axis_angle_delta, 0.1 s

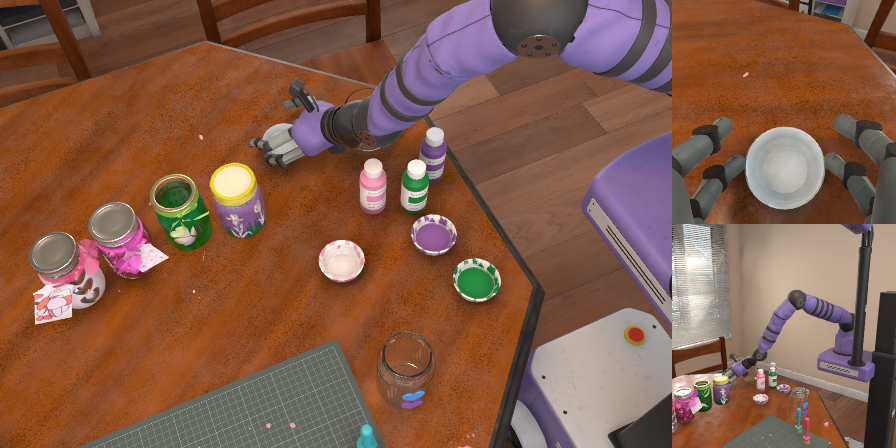R 513 536 41, 66 45 -60, 56 -83 0, 84, tips 18 -50 147, 18 50 147, -18 43 147, -18 -43 147. Camera -229 702 948, 49 -17 -85, -39 -92 -4

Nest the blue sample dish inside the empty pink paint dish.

gripper: 8.4; thumb: 0.0 0.0 0.0; index: 0.0 0.0 0.0; middle: 0.0 -1.0 0.0; ring: 0.0 1.0 0.0
